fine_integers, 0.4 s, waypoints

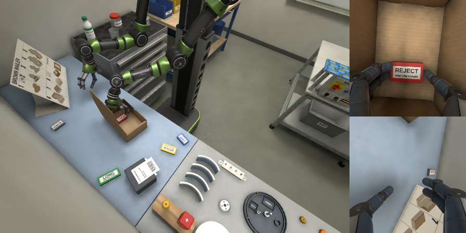R 607 -313 958, 62 17 -77, 74 20 64, 58, tips 0 -38 146, 12 38 147, -12 37 147. L 612 -33 878, 3 24 -97, 99 -14 -1, 64, tips 0 41 145, 12 -38 145, -12 -44 147. Base. Camera 895 521 1711, -49 -29 -82, -59 80 7
60684,-31277,95768,15851,20781,7534,5830,0,-3791,14552,1152,3751,14671,-1151,3745,14680,61162,-3279,87849,-22365,-19459,-2708,6442,0,4062,14530,1151,-3810,14502,-1152,-4370,14699,0,0,0

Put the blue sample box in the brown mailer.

60628,-31245,95805,15844,20781,7525,5864,0,-3743,14556,1151,3713,14668,-1152,3707,14676,61108,-2816,95922,-21994,-20537,-2285,8258,0,5062,14530,1152,-4864,14664,-1151,-4943,14706,5,-7,-4
